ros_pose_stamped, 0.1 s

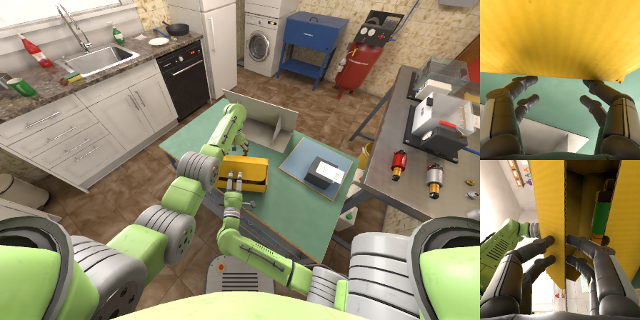R 451 17 954, 100 -7 0, 0 0 -100, 14, tips 19 -15 145, 18 16 146, -18 17 146, -18 -15 146. L 636 22 880, 0 0 -100, 7 100 0, 70, tips 19 43 147, 18 -43 147, -18 -43 146, -18 43 146. Base. Head 0 54. Camera 106 0 1553, 58 0 -81, 0 -100 0
right_pose: {position: {x: 0.4508, y: 0.0172, z: 0.9541}, orientation: {x: -0.481, y: 0.521, z: -0.516, w: 0.481}}
right_gripper: {position: 0.0145}
right_thumb: {thumb_x: 0.0186, thumb_y: -0.0149, thumb_z: 0.1449}
right_index: {index_x: 0.0184, index_y: 0.0156, index_z: 0.1457}
right_middle: {middle_x: -0.0184, middle_y: 0.0166, middle_z: 0.1458}
right_ring: {ring_x: -0.0184, ring_y: -0.0153, ring_z: 0.1458}
left_pose: {position: {x: 0.6360, y: 0.0224, z: 0.8802}, orientation: {x: 0.035, y: 0.999, z: 0.001, w: 0.002}}
left_gripper: {position: 0.0697}
left_thumb: {thumb_x: 0.0185, thumb_y: 0.0430, thumb_z: 0.1468}
left_index: {index_x: 0.0184, index_y: -0.0427, index_z: 0.1466}
left_middle: {middle_x: -0.0184, middle_y: -0.0431, middle_z: 0.1462}
left_ring: {ring_x: -0.0184, ring_y: 0.0429, ring_z: 0.1464}
base: {forward: 0.0000, left: 0.0000, turn_left: 0.000}
head: {pan: 0.001, tilt: 0.949}

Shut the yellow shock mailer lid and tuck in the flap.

right_pose: {position: {x: 0.4516, y: 0.0176, z: 0.9503}, orientation: {x: -0.507, y: 0.546, z: -0.489, w: 0.453}}
right_gripper: {position: 0.0471}
right_thumb: {thumb_x: 0.0186, thumb_y: -0.0364, thumb_z: 0.1465}
right_index: {index_x: 0.0184, index_y: 0.0283, index_z: 0.1467}
right_middle: {middle_x: -0.0184, middle_y: 0.0277, middle_z: 0.1466}
right_ring: {ring_x: -0.0184, ring_y: -0.0357, ring_z: 0.1459}
left_pose: {position: {x: 0.6349, y: 0.0218, z: 0.8791}, orientation: {x: 0.031, y: 1.000, z: 0.001, w: 0.001}}
left_gripper: {position: 0.0685}
left_thumb: {thumb_x: 0.0194, thumb_y: 0.0412, thumb_z: 0.1472}
left_index: {index_x: 0.0184, index_y: -0.0428, index_z: 0.1466}
left_middle: {middle_x: -0.0184, middle_y: -0.0434, middle_z: 0.1462}
left_ring: {ring_x: -0.0184, ring_y: 0.0432, ring_z: 0.1464}
base: {forward: 0.0000, left: -0.0001, turn_left: 0.000}
